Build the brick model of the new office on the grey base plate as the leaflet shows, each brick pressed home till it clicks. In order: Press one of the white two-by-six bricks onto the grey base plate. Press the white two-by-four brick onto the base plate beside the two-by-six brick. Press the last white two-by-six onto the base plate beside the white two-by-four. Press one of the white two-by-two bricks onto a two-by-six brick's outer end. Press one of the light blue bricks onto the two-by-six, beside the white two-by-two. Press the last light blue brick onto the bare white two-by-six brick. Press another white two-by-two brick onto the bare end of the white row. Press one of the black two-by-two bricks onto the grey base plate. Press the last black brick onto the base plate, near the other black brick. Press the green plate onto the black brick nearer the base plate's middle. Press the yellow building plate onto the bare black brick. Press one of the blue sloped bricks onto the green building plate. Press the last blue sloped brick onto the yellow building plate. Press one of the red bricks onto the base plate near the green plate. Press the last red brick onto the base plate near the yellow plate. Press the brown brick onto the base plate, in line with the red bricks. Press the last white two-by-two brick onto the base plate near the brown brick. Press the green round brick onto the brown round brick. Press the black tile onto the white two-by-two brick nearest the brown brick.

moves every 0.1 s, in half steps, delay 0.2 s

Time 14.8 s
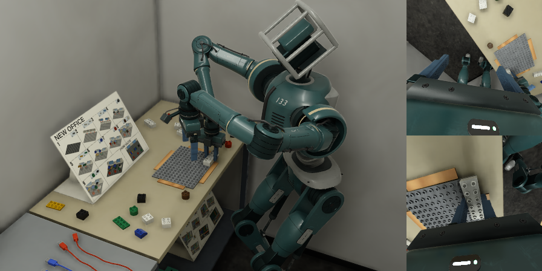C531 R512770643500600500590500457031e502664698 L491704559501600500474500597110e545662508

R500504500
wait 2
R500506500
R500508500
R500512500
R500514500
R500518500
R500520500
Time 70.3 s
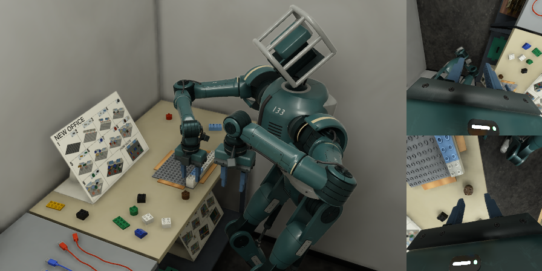C531 R492750582500600501590500456046e484696656 L525704509499600500409500542046e585669467

hold
L500502500 B500501495
B500502487
B501504478
B501505469
B502507461
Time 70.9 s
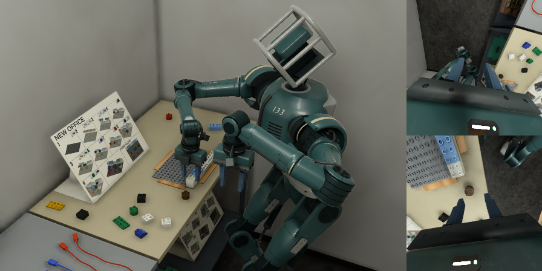C531 R491750584500600501589500454046e486696659 L523704510500600500410500544046e580669467

B502508453
B503509446
B503510440
B503512434
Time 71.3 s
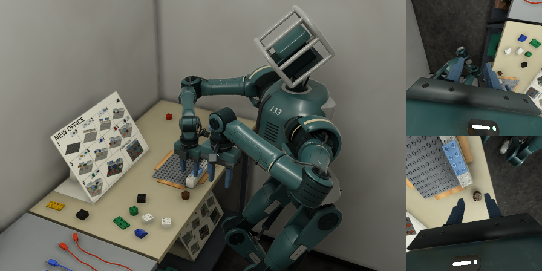C531 R490750594500600500582500443046e495696670 L512704516500600500417500556046e561669466

B503513429
B503513425
B504513422
B504514420
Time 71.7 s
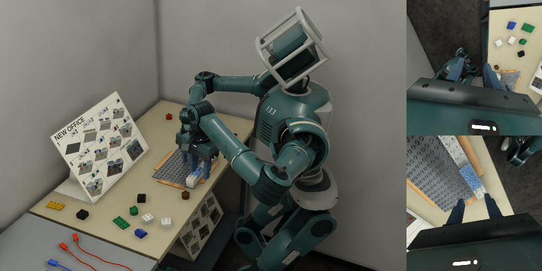C531 R491750609500600500568500427046e513696683 L496704529500600500430500572046e533669470

B504514421
B504514420
B504513421
B504513423
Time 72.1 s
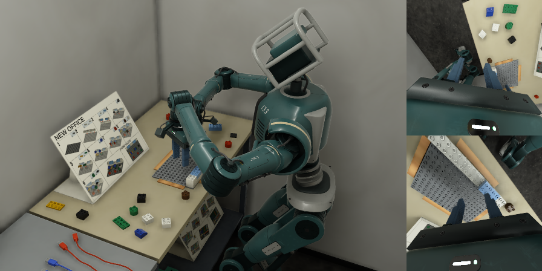C531 R496750627500600500548500412046e535696693 L481704548500600500450500586046e503669481

B504513427
B503512431
B503511437
B503510443
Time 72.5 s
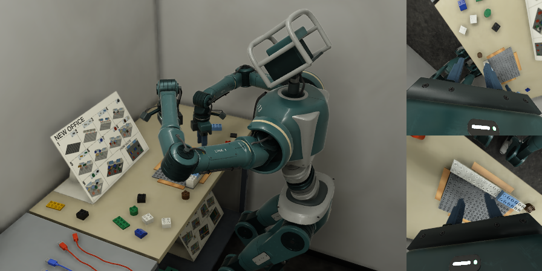C531 R505750642500600500527500404046e558696697 L472704568500600500471500596046e478669498

B502509450
B502507458
B501506466
B501504473
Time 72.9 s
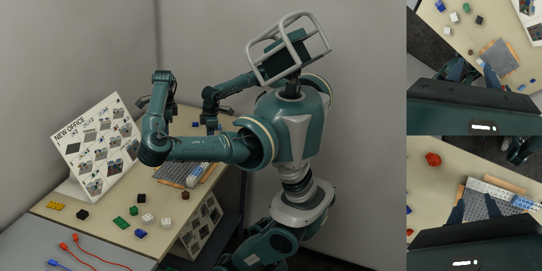C531 R513750651501600500510500401046e573696697 L469704584500600500488500599046e464669513

B501503482
B500502492
hold
hold
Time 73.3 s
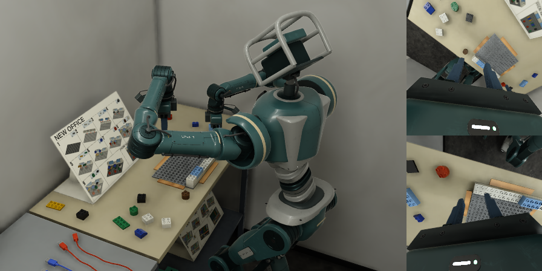C531 R517750655500600500503500400046e579696696 L468704592500600500495500600046e459669519

hold
hold
hold
R502500527 L490504472500492500500
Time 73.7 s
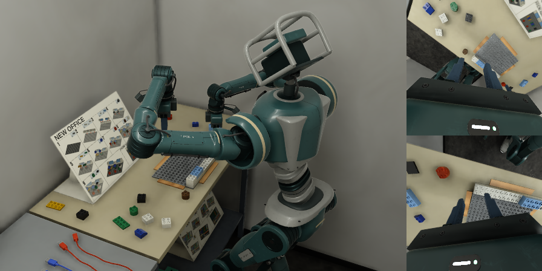C531 R517750655501600500503500400046e579696696 L468704591500600500495500600046e459669519

R502502555 L479510443500484500500
R502504577 L471522422500478500500
R501504590 L468534412500472500500
R502506597 L468548412500470500500
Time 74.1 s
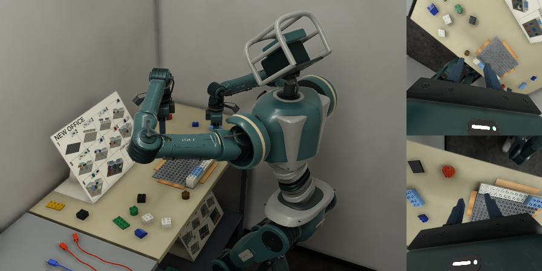C531 R517750663501600500503500400046e584696698 L465706583500600500487499599046e462674509

R503510599502502501500 L470558417498472499500
R503512595 L474570428498474499500
R503516595 L475578437500476500500
R503520595 L479586447500478500500
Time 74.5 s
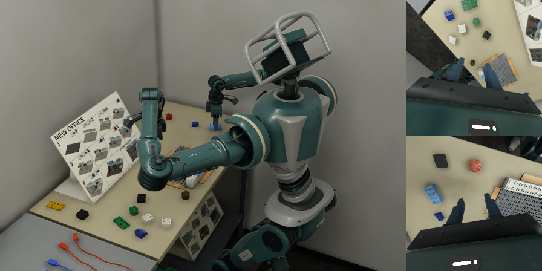C531 R518752684500600500502500400046e591696701 L458717565500600500466500594046e473684492

R502524590 L483592458500478500500
R504534582 L488598467500478500500e533516475
R503540569 L490600474499480502500e524516484
R502538546 L492596483499482502500
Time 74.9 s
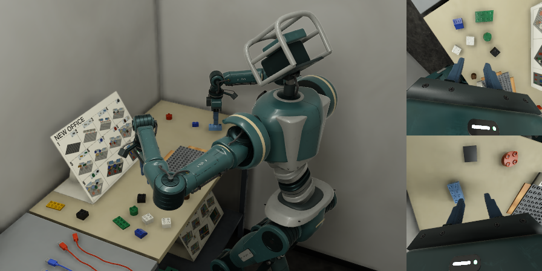C531 R518757704500600500502500400046e593698701 L454737553500600500449500586046e482689483

R499532522 L496590489500484500500
R499520506 L499572493500490500500
L499548497500494500500
L500522500
